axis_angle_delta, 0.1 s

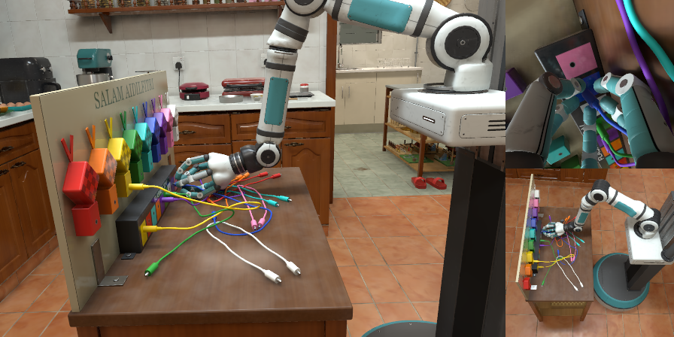R 723 -127 840, 95 0 -32, -10 95 -29, 28, tips 0 -22 147, 21 -7 147, 13 18 147, -13 18 147, -21 -7 147. Base. Camera 515 908 1184, 1 -96 -28, -100 0 -4

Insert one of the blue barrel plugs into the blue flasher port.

position: 0.0 0.0 0.1; gripper: 1.8; thumb: 0.0 0.6 0.0; index: -0.5 0.2 0.0; middle: -0.3 -0.5 0.0; ring: 0.3 -0.4 0.0; little: 0.6 0.2 0.0
base: 0.0 0.0 0.0
